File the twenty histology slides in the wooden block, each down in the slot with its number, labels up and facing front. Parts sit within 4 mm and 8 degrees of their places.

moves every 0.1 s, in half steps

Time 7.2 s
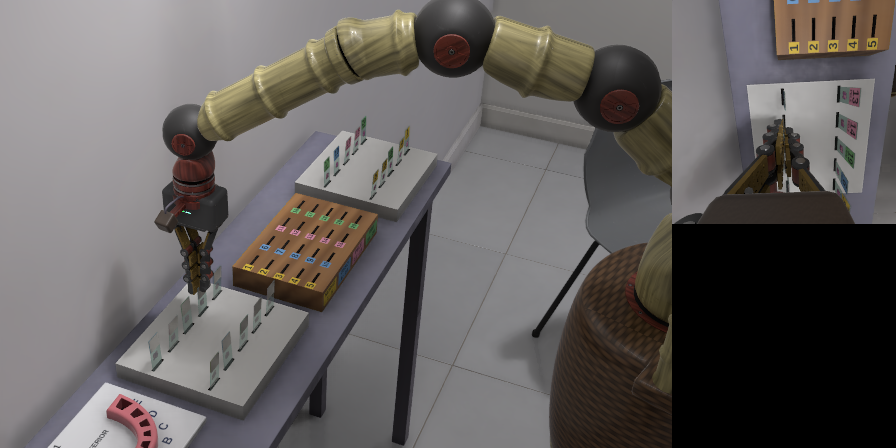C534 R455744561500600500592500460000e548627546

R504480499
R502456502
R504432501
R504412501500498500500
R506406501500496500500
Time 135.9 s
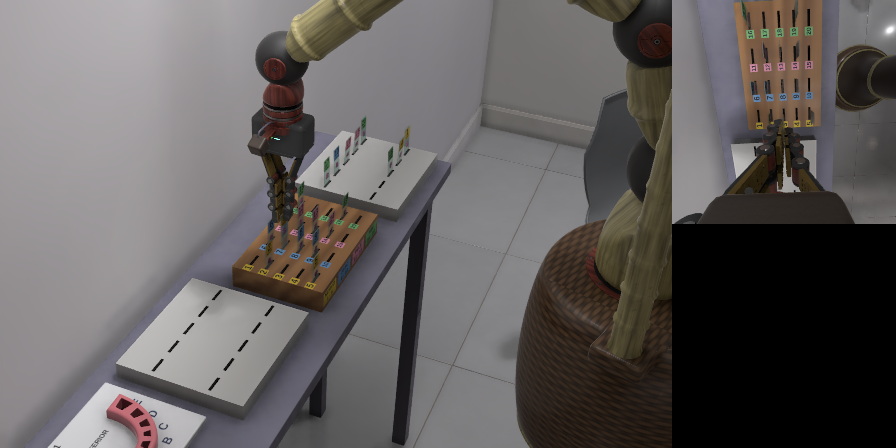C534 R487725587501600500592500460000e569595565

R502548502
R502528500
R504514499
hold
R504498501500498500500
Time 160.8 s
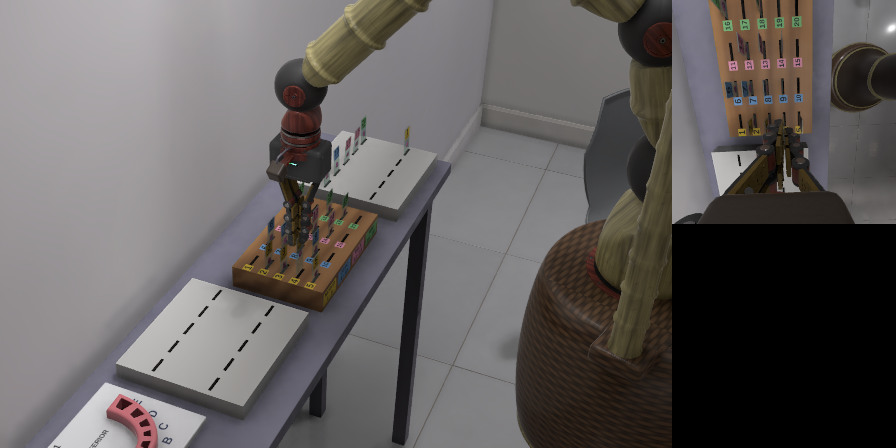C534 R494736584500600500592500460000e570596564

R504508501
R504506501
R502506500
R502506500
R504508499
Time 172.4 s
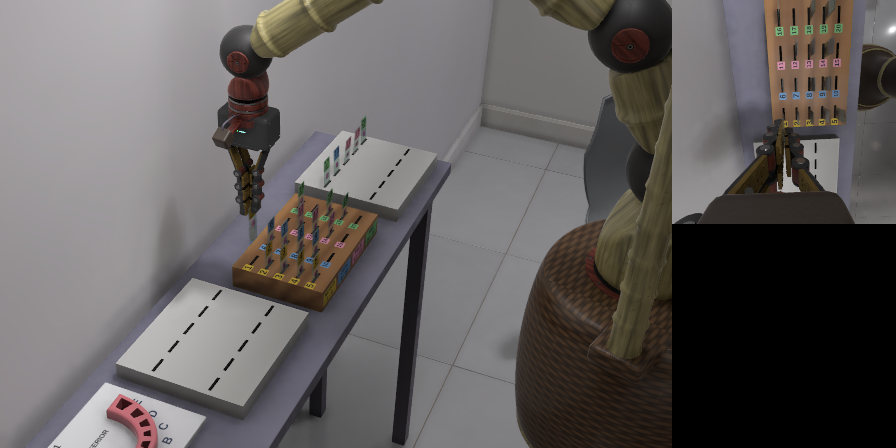C534 R473728592501600500592499460000e560603568

R502544502
R504526499
R504508499
hold
hold
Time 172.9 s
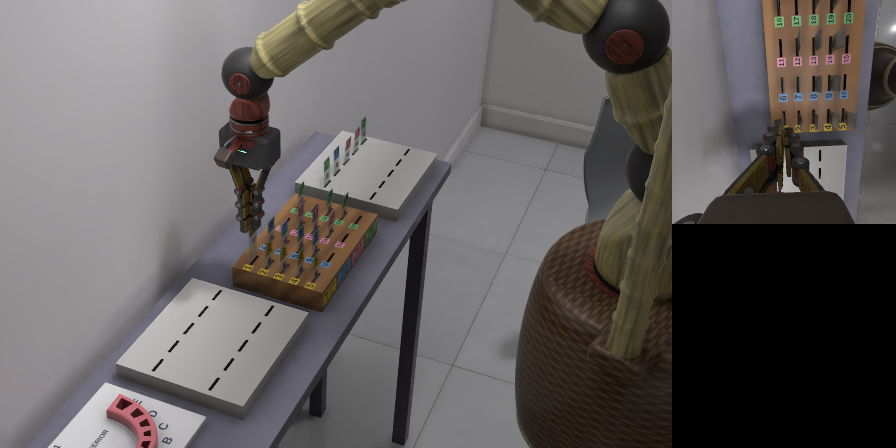C534 R473735592500600500592500460000e557606569

hold
hold
hold
R505496503
hold
hold
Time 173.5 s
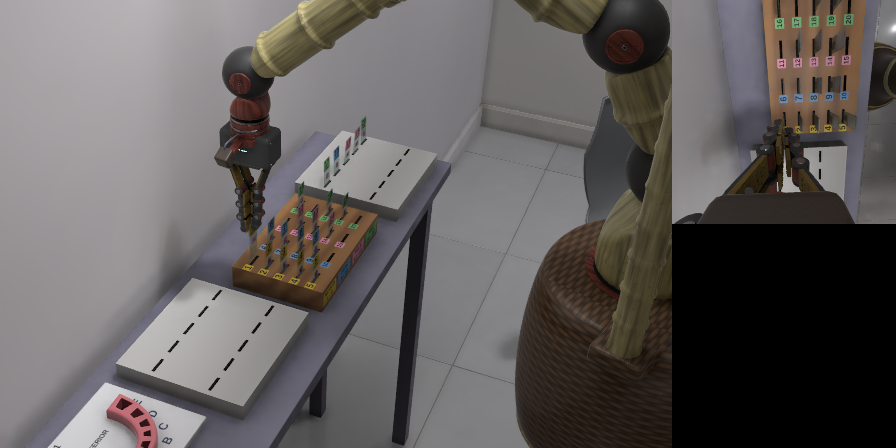C534 R473735593500600500592500460000e557606569

hold
R504498499
R504502499
R504504499500498500500
R504506499
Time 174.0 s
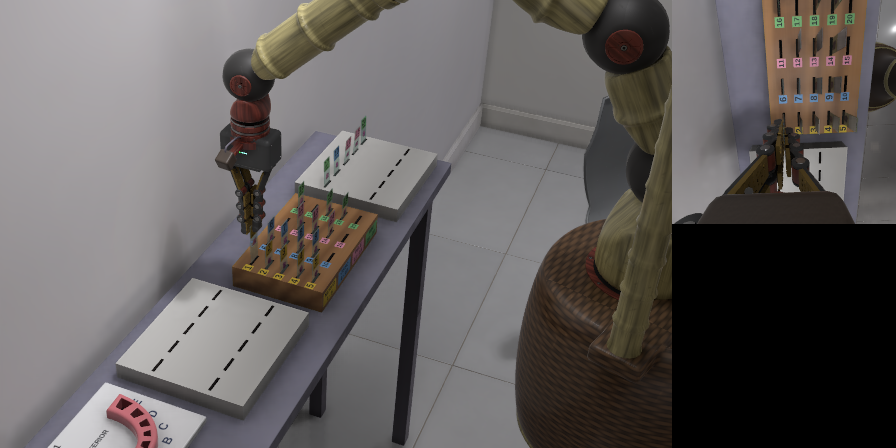C534 R474736593500600500592500461000e557606569

R504508499
R504508499
R504508499
R502506500
R502506502
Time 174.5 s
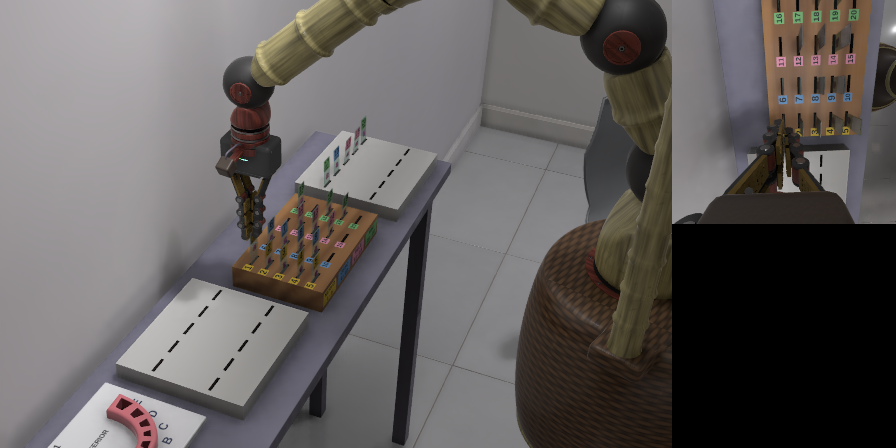C534 R474739592500600500592500461000e556608569

R502506502
R504508499
R504508499
R504508499
R504506501
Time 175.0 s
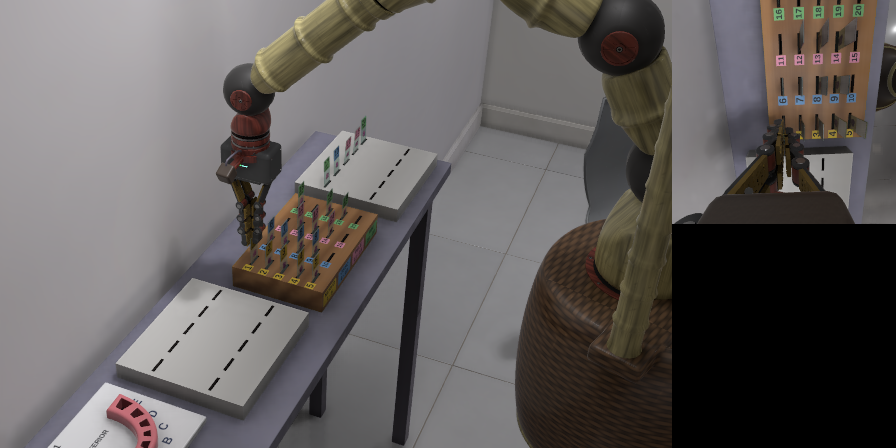C534 R474742592500600500592500461000e555609570

R504506501
R502504500
R502502500
hold
hold
R504498499
hold
R504500499
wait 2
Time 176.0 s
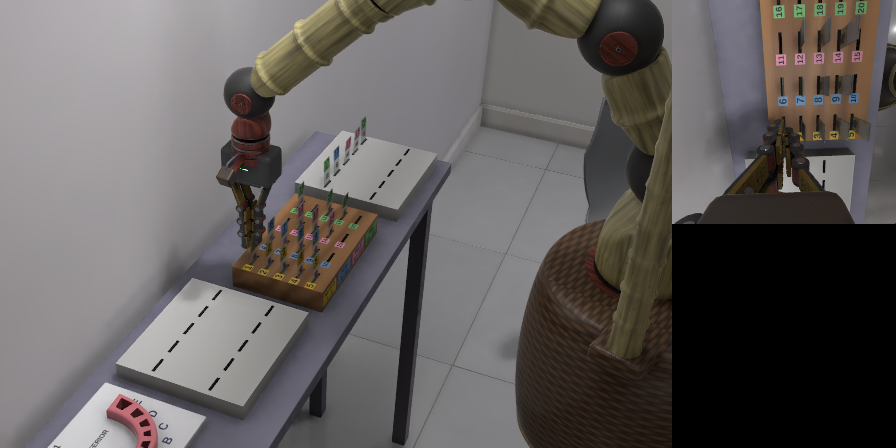C534 R474744592500600500592500461000e554610570

R502496500
hold
hold
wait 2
R504496501500500500510
hold
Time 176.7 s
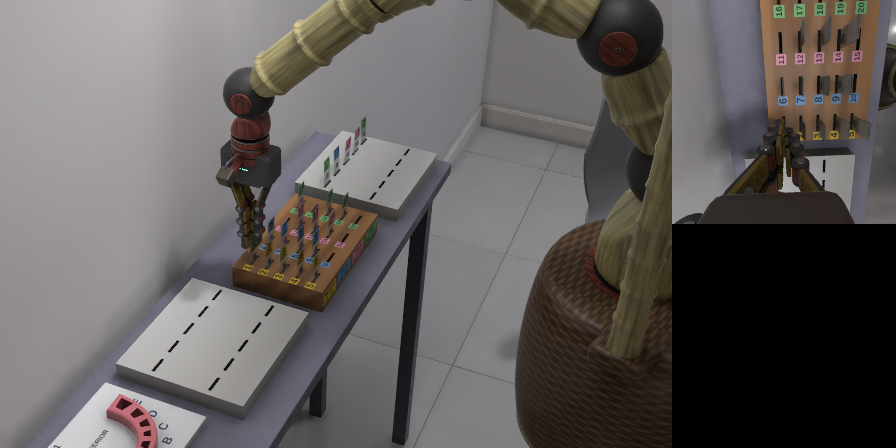C534 R474744592500600500592500461000e554610570

hold
hold
hold
hold
R504492499
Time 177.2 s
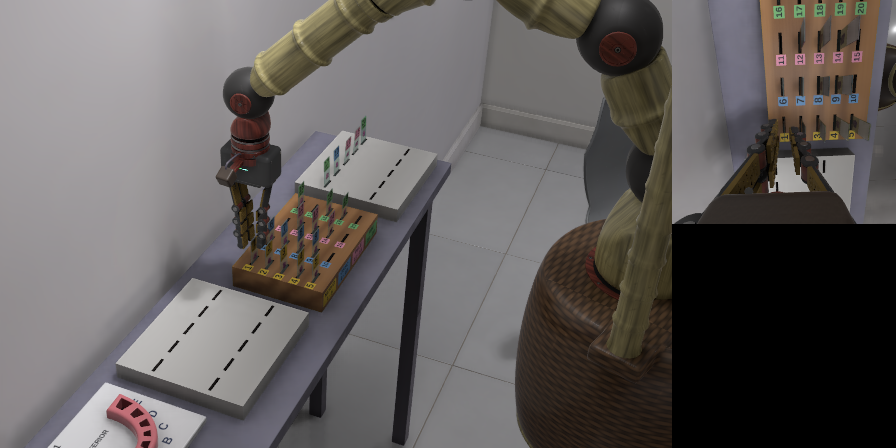C534 R474744593500600500592500461016e554610570

R504486499
R504470501
R507450505
R512448522
R523466547
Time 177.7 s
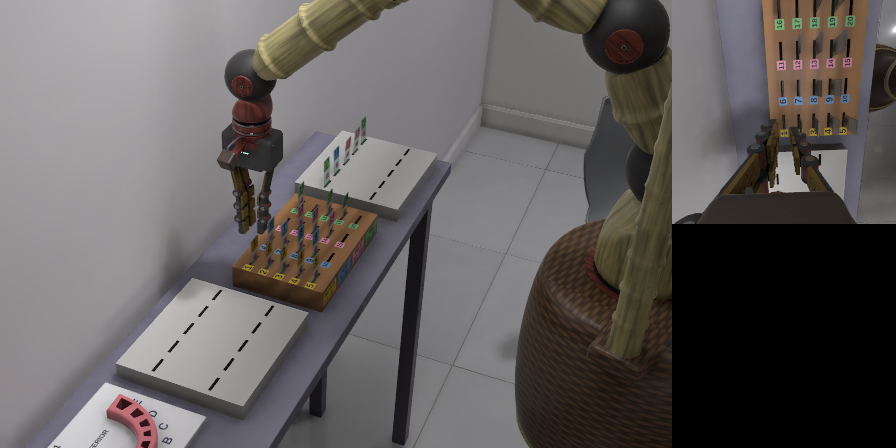C534 R475735594500600500592500461016e558605570

R536484575
R546494601500502500500
R552498614
R555496618
R555494618
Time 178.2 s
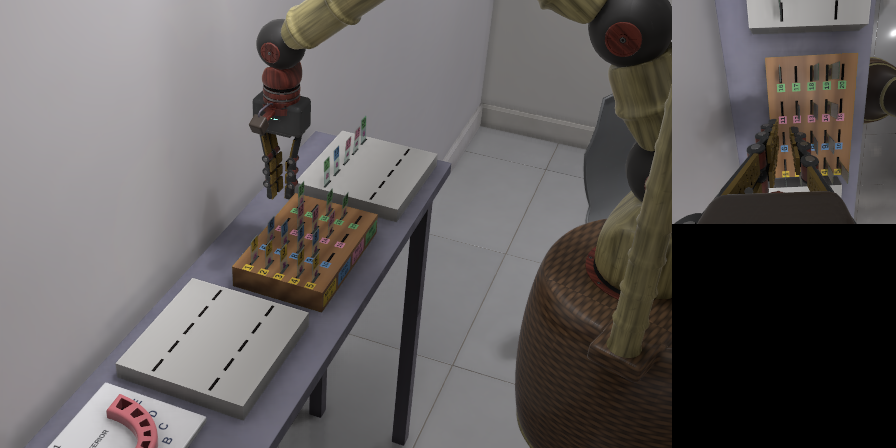C534 R486734621500600500592500460016e564604583

R554496616500502500500
R554500616
R555502618
R552504612
R547512597
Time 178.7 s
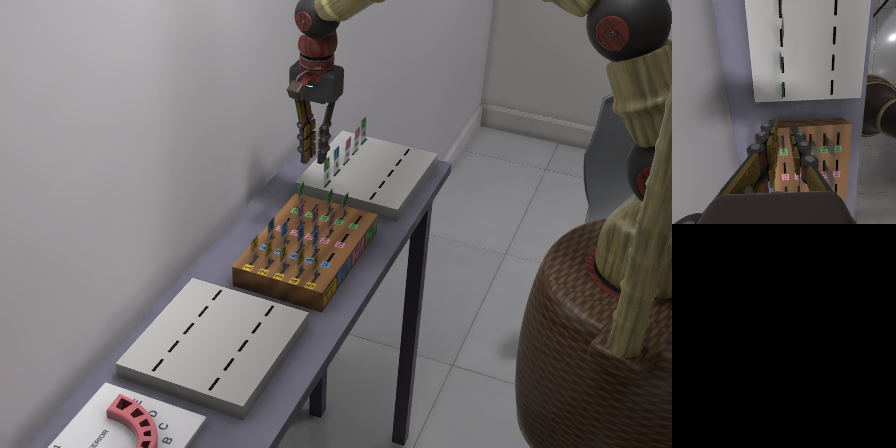C534 R501735653500600499591500459016e570608598

R534512571
R520508541
R509502517
R505500503
hold
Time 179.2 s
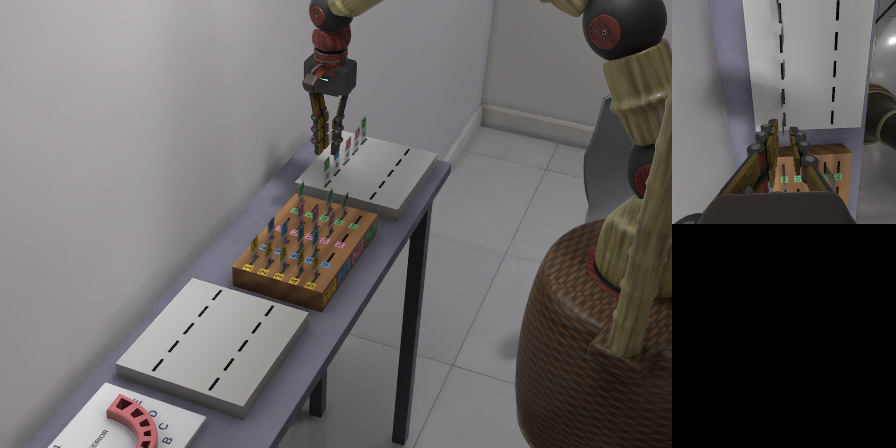C534 R506737664500600499591500459016e571611604

hold
hold
hold
R502496498
R500494498
hold
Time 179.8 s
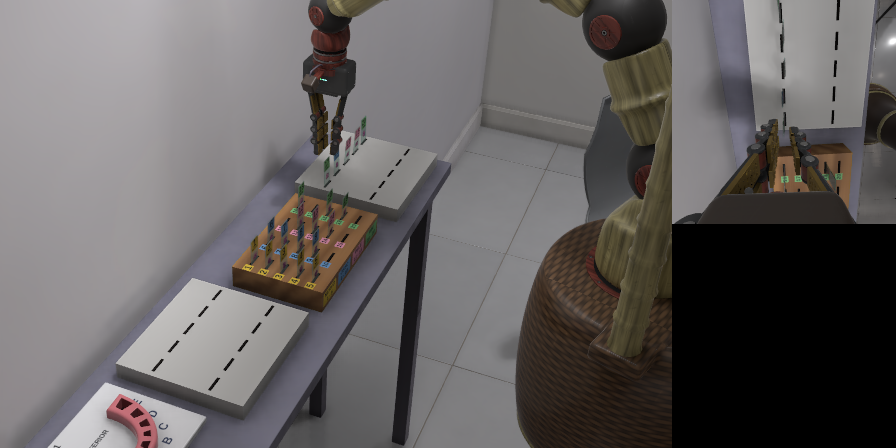C534 R505737664500600500591500459016e571611604

hold
hold
R506506499
R508516499
R506524497
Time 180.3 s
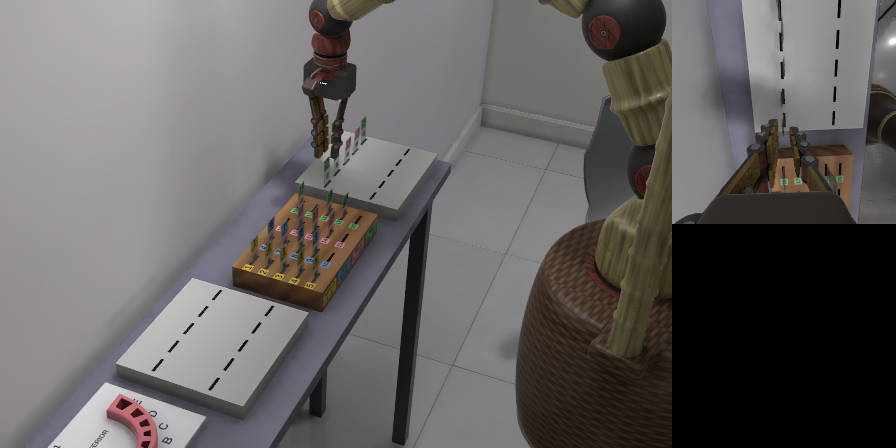C534 R506740664500600500591500459016e571612605

R504526497
R504522499
R504516499
hold
hold
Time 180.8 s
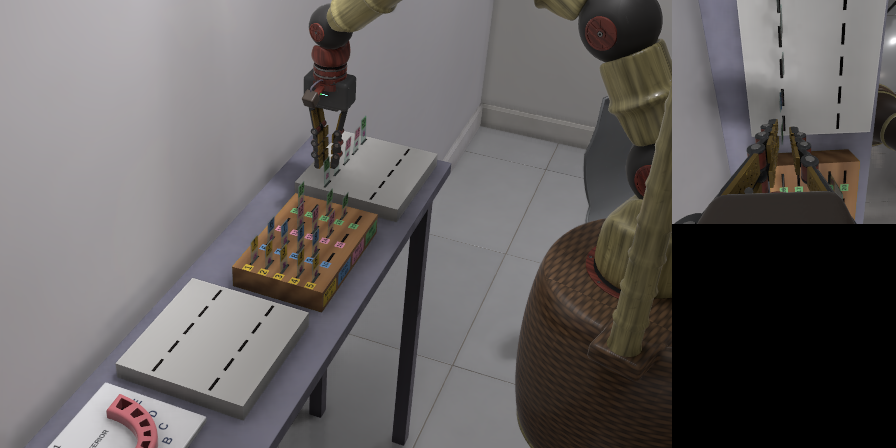C534 R506745663500600500591500459016e569614606

R502496500
hold
R502498500500502500484
hold
hold
hold
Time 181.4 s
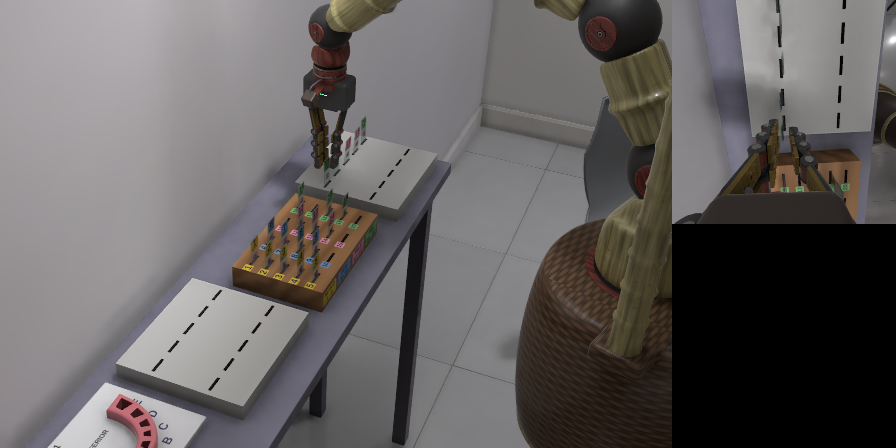C534 R505745663500600500591500458012e569614606

hold
hold
hold
hold
hold
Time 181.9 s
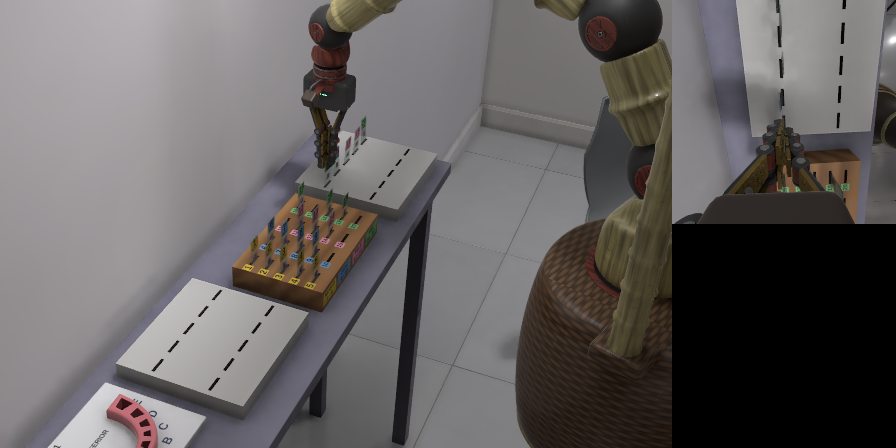C534 R506745663500600500591500458000e569614606

hold
R502494500
R502486500
R504474499
R504450499
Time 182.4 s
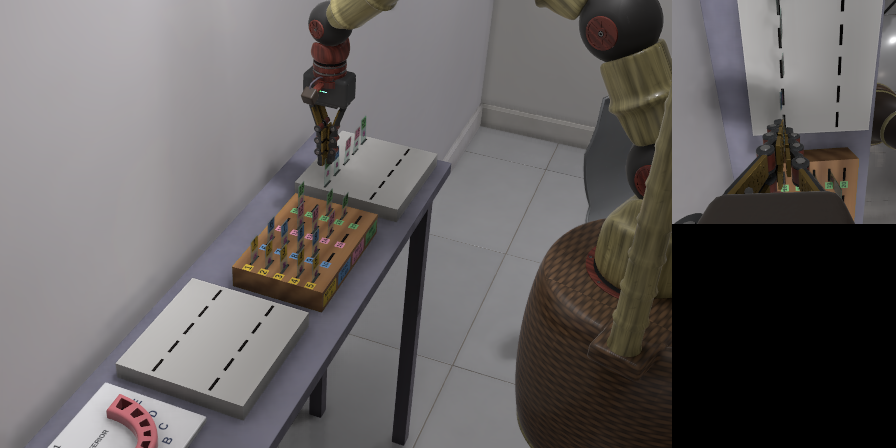C534 R505743663500600500591500458000e570613605

R502426500
R502410500
R501410494
R498424480
R495446464500498498500
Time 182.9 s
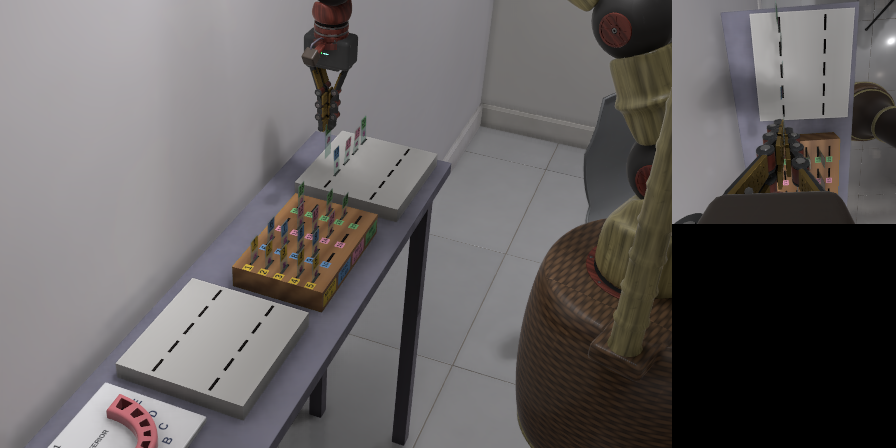C534 R505723662499600500591500459000e575603599

R492470447
R488488435
R489498429
R491500429500498500500
R492508434
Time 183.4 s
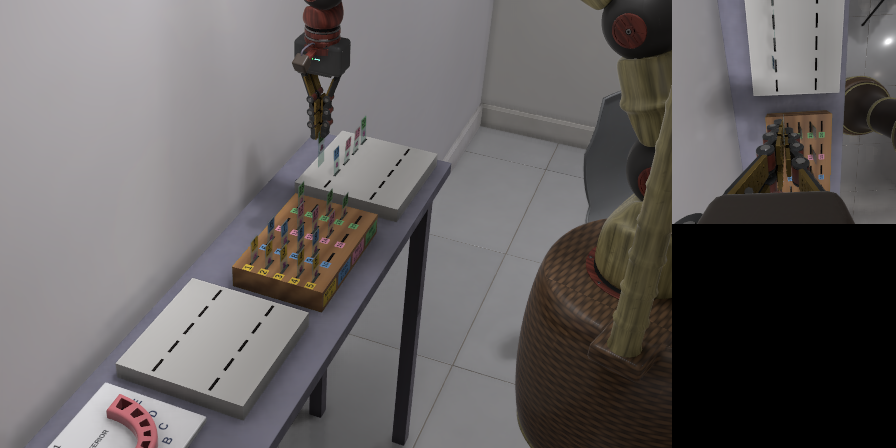C534 R502719644501600501592500460000e576597590

R494522444
R495540462
R498554480
R502556491
R504546497
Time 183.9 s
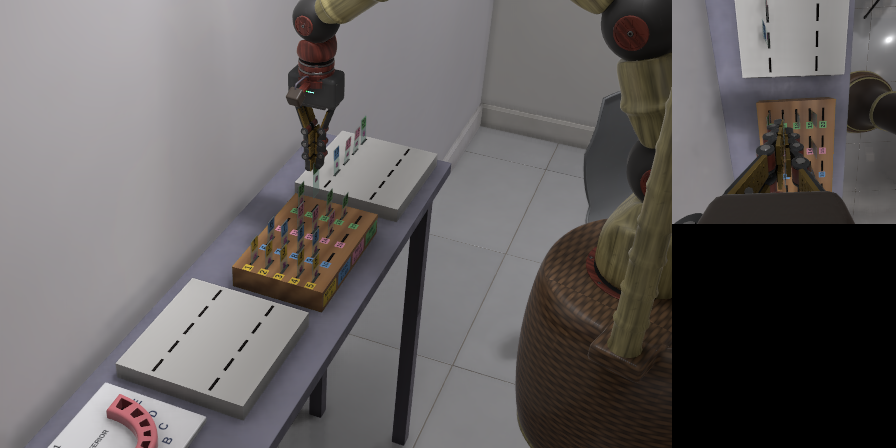C534 R500731635501600500592499460000e572601588

R504528499
R504512499
R504502501
hold
hold
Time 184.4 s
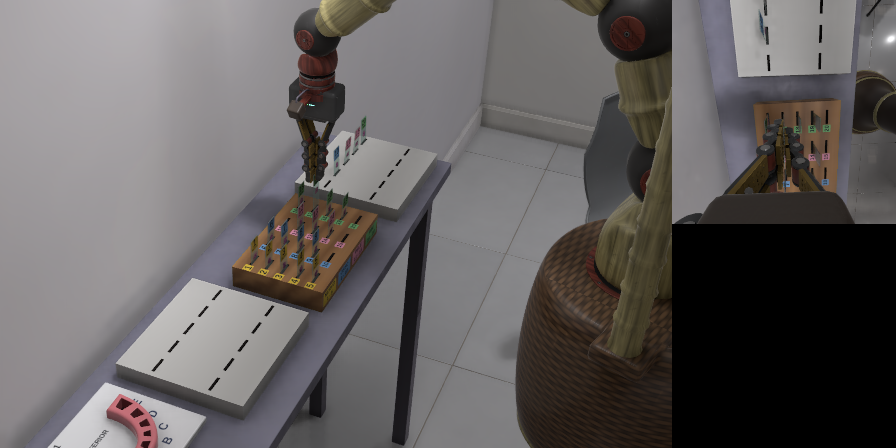C534 R500736635501600500592500460000e570603589

R502496500
hold
R500498500
R498500502
R500504502
R502506502
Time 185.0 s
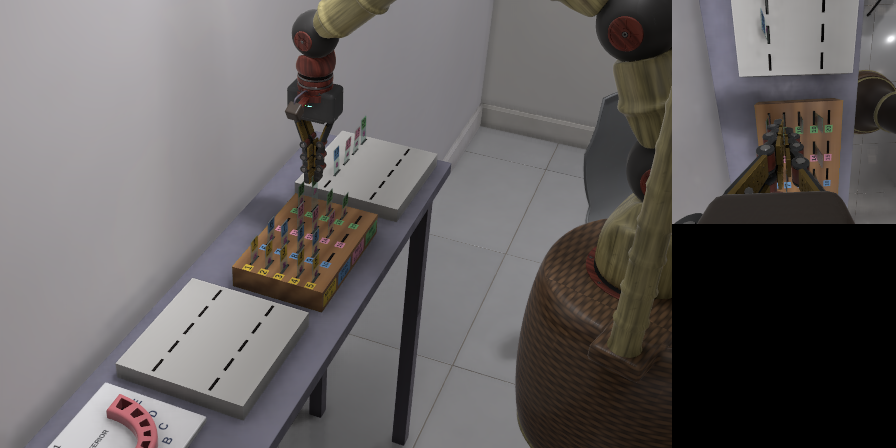C534 R499736635501600500592499460000e570603589

R504508499
R504508499
R502508500
R502506500
R502506500
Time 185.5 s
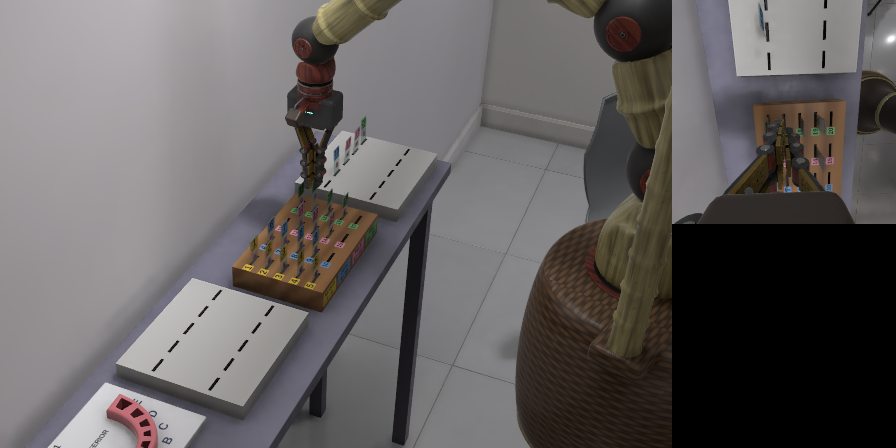C534 R499740635501600501592499460000e568605590

R502508500498500502500
R504508499
R504508499
R504508499
R502508500
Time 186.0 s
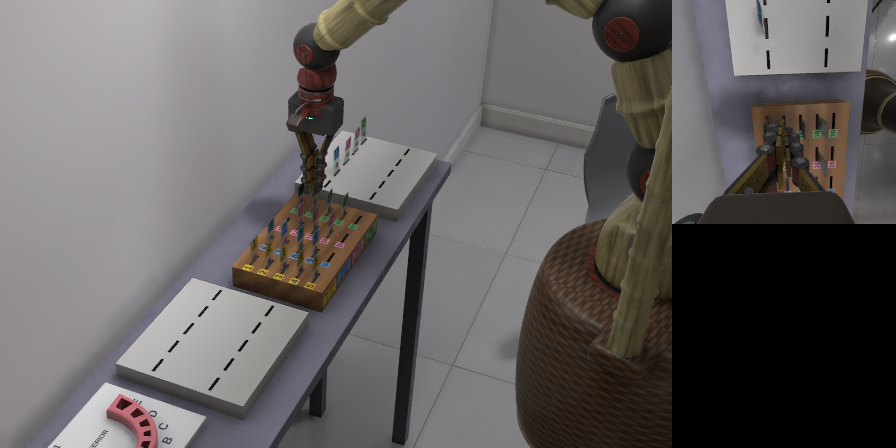C534 R500743635500600500592500460000e568606591

R502506500
R502504500
hold
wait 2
R504496499500500500510
hold
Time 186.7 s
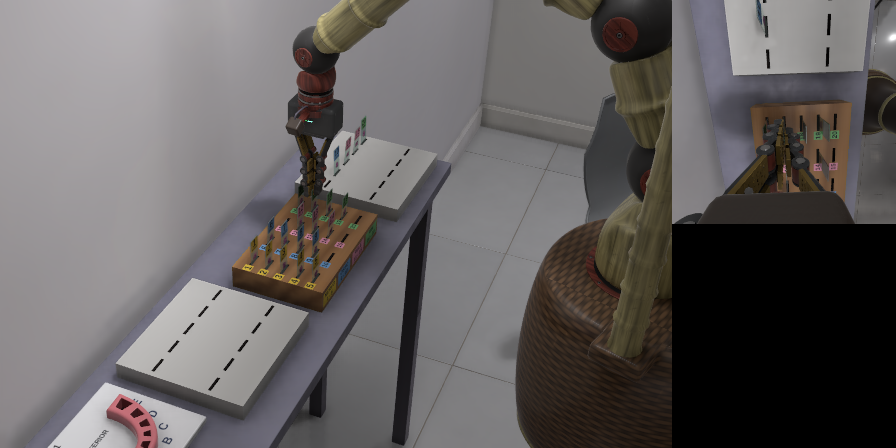C534 R499744635500600500592500460000e567607591

hold
hold
hold
hold
hold
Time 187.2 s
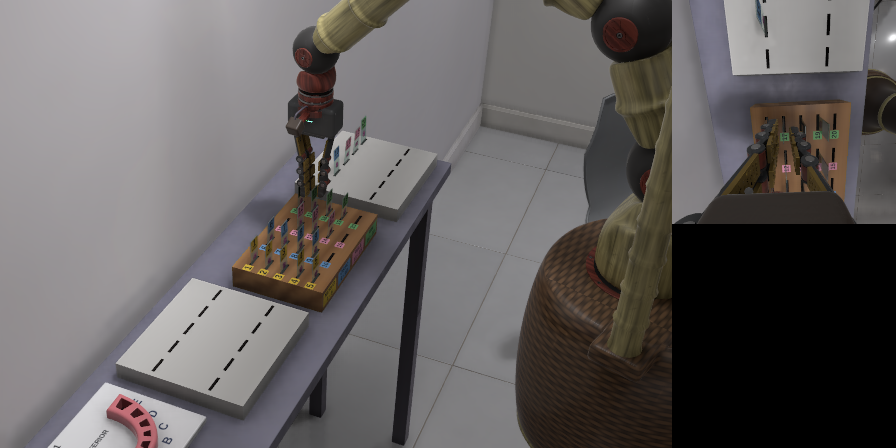C534 R500744635500600500592500460016e567607591

hold
R502492502
R502482500
R502466502
R505450503
R510450519
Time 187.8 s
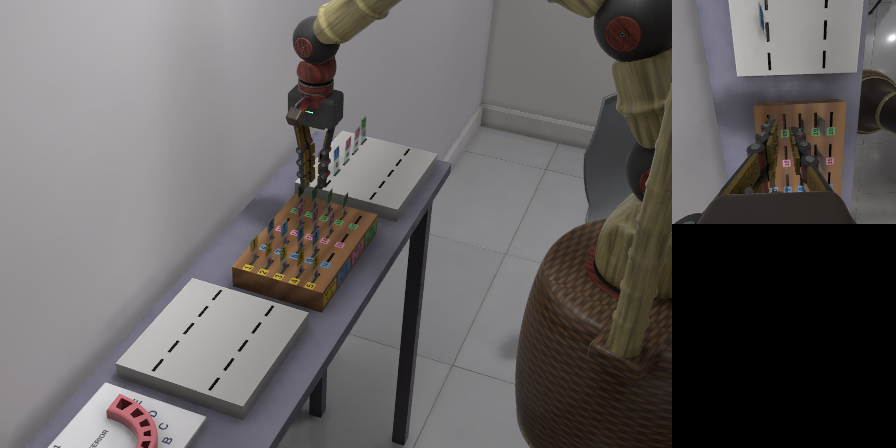C534 R499739635500600500592500460016e569604590

R514466542
R521486567
R525496591
R531500600500502500500
R532500604
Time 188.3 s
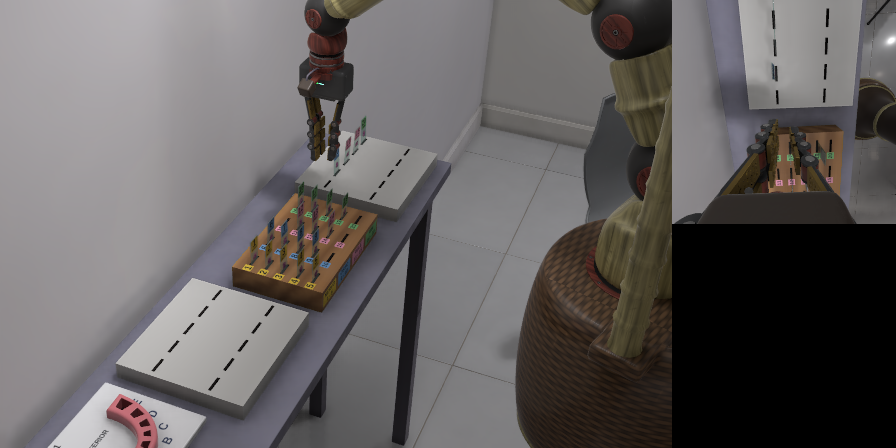C534 R505734655500600499591500459016e572606599

R530504594
R525512581
R519514557
R512510532
R506504511
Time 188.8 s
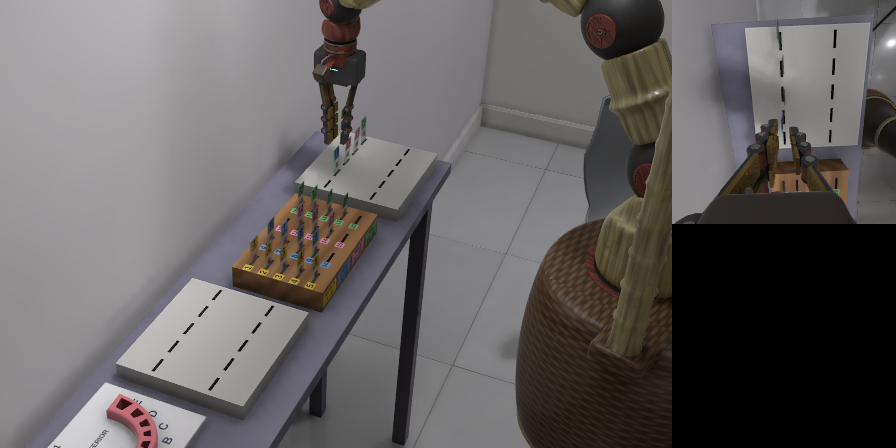C534 R510737674500600499591500459016e573613610

hold
hold
hold
hold
R502506500
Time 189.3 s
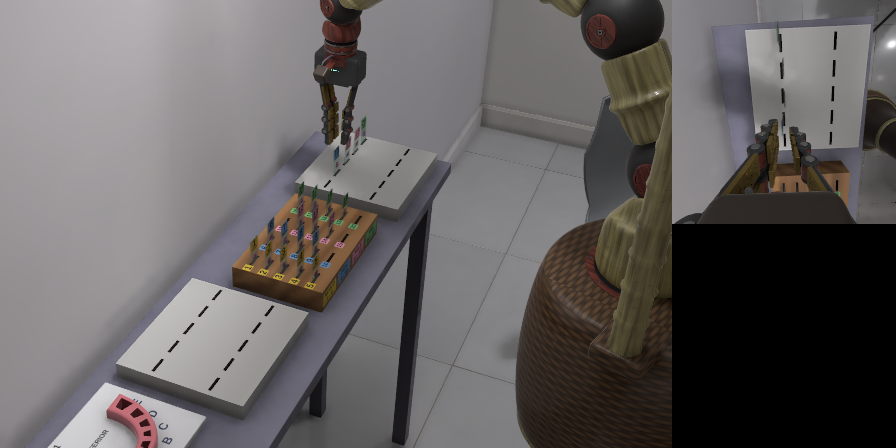C534 R511738674500600500591500459016e573613610

R502514500
R502522498
R502524500
R502522500
R502514500
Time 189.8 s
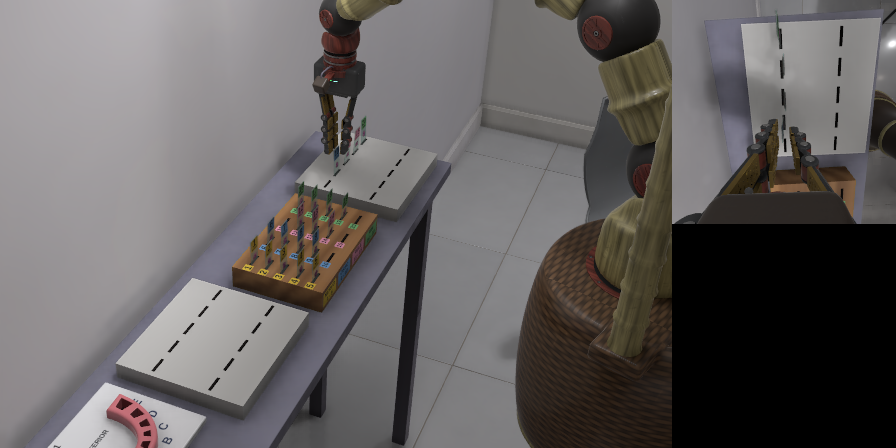C534 R510743675500600500591500459016e571616611

R502504498
hold
hold
hold
R502498500500502500484
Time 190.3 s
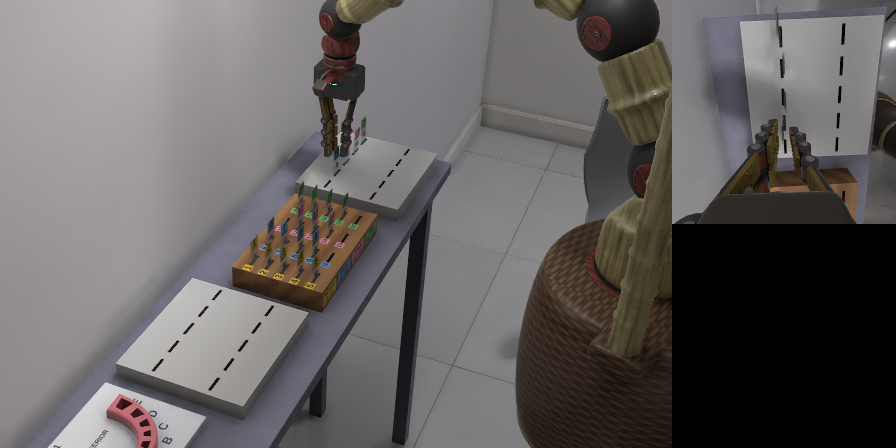C534 R510745674500600500591500459016e571617611

hold
hold
hold
hold
hold
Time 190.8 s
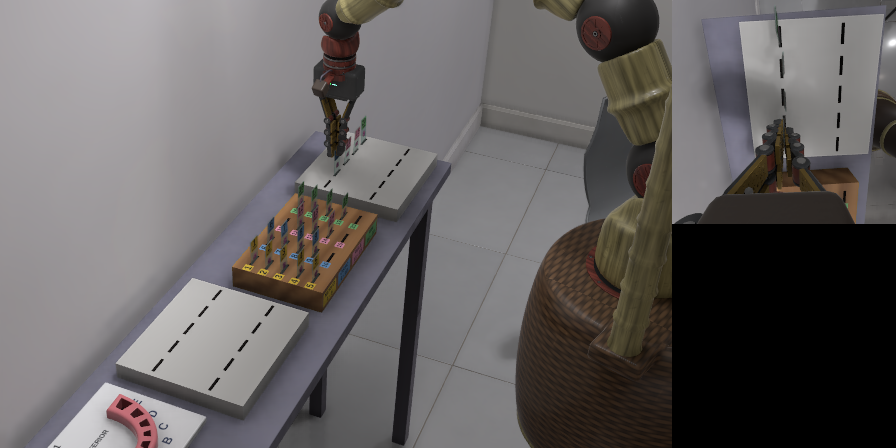C534 R510745674500600500591500458001e571617611

hold
hold
hold
hold
hold
